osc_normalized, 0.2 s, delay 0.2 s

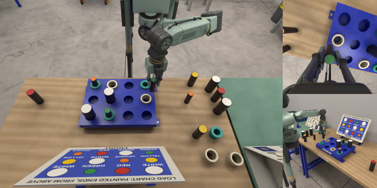R 624 3 177, 1 0 -100, 27 -96 0, 29. Base. Camera 1078 -81 770, -54 3 -84, 2 100 3

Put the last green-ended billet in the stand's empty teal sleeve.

[-0.105, -0.053, -0.069, 0.000, 0.000, 0.000, 0.69, 0.000, 0.000, 0.000]
